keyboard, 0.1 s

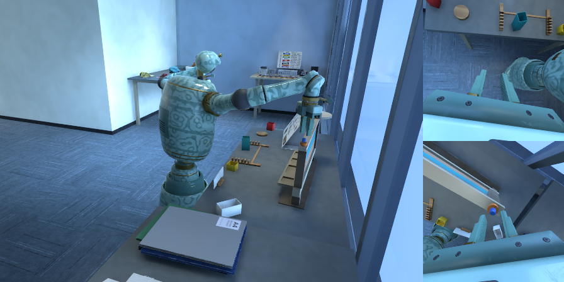R 408 381 1157, 0 100 0, 34 0 -94, 32. L -3 435 2122, 40 89 -23, -49 -1 -87, 32. Base. Camera 744, 1 35 94, 100 -2 0

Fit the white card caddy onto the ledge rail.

R> r5
